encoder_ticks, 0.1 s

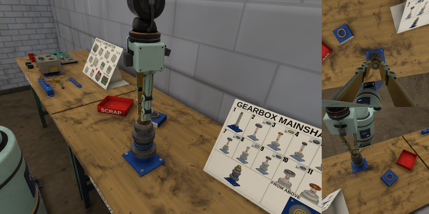R joints 20 19 134 0 28 -2, 510 -174 228, 0 0 -100, -30 -95 0, 33. Torso joints 153. Camera 168 -640 578, 58 65 -50, 76 -64 5
2275,2262,3567,2048,2363,2022,33,153

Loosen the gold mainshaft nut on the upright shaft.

2275,2262,3567,2048,2363,1783,0,153
